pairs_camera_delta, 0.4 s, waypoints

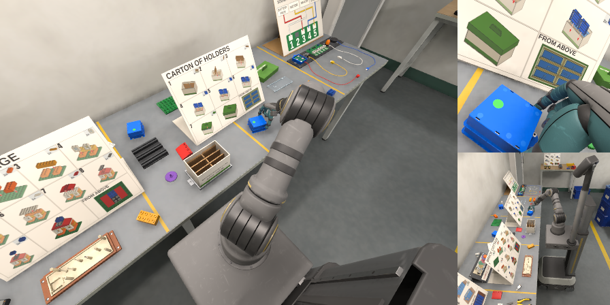R 152 -141 873, -26 63 73, -34 -77 54, 42, tips 13 2 105, 13 77 105, 5 37 62. Base. Head -40 55. Camera 1467, 0 -57 -82

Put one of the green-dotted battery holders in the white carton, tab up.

position x=+0 y=+0 z=+0 rotation rx=+0.0 ry=+0.4 rz=-0.5 grip=-6 thumb thumb_x=+0 thumb_y=+4 thumb_z=+0 index index_x=+0 index_y=-5 index_z=+0 middle middle_x=+0 middle_y=+0 middle_z=-2 | base forward=+1 left=-1 turn_left=+0.0 | head pan=-0.7 tilt=+0.0
